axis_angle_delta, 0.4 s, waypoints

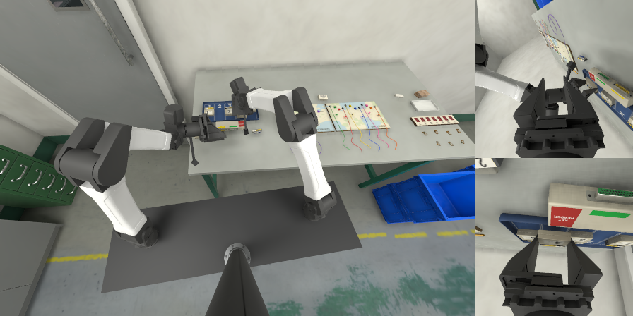R 605 -119 40, 63 -5 -77, 8 100 0, 54. L 392 -1 152, 14 -96 -23, 38 27 -88, 36. Camera 16 -9 706, 44 -6 -89, -14 -99 0

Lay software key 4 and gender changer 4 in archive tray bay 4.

right position: 0.4 0.1 -0.5; rotation: -0.82 -0.11 0.57 0.3; gripper: 4.4
left position: 0.0 0.0 0.0
